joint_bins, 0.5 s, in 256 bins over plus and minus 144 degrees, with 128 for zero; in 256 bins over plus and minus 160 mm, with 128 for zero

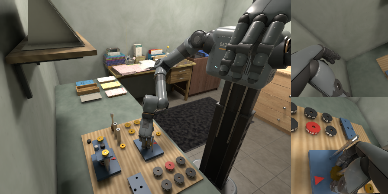R joints 14 52 -49 107 34 -45 19, 495 -179 51, -8 -5 -100, 83 55 -9, 35, tips 17 19 123, 26 71 125, 6 71 125, -14 43 56. L joints 154 73 -132 112 107 -57 56, 579 181 587, 0 0 -100, -100 -1 0, 96, tips 17 13 122, 29 -106 123, 6 -107 125, -18 -107 121. Torso joints 828. Base. Camera 918 281 674, -57 -66 -48, -76 65 1

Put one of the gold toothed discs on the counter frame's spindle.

128 128 128 128 128 128 128 100 127 115 130 129 134 129 128 135 130 128 128 128 128 128 128 128 128 128 128 255 128 128 128 128 128 128 128 128 128 128 128 128 128 128 128 128
